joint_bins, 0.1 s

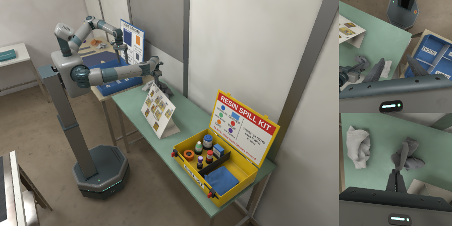R joints 86 14 -103 64 -88 76 46, 734 -85 996, 0 0 -100, 6 -100 0, 3. L joints 116 36 -106 116 -69 78 -75, 516 132 1220, -3 -7 -100, -51 86 -4, 80. Torso joints 854. Base. Camera -166 -1659 2094, 43 65 -63, 82 -57 -4

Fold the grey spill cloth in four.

131 129 129 132 129 130 129 12 127 130 128 126 132 127 136 160 128 128 128 128
